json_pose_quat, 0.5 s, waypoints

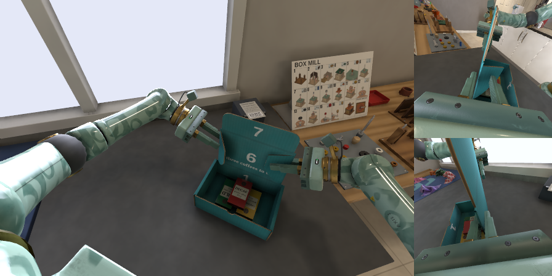R 526 0 161, 1 93 -38, 100 -1 1, 9. L 526 179 181, 1 -92 -39, -100 -1 0, 30. Base. Head 25 46. Camera 128 33 630, 63 29 -72, 42 -91 0
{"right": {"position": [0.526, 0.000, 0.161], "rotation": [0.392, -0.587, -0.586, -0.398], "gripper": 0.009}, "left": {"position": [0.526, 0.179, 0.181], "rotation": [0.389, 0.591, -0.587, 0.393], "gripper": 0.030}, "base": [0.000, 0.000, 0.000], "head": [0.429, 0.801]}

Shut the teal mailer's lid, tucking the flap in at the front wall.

{"right": {"position": [0.494, 0.000, 0.153], "rotation": [0.271, -0.506, -0.651, -0.496], "gripper": 0.005}, "left": {"position": [0.496, 0.228, 0.209], "rotation": [0.250, 0.431, -0.752, 0.431], "gripper": 0.023}}
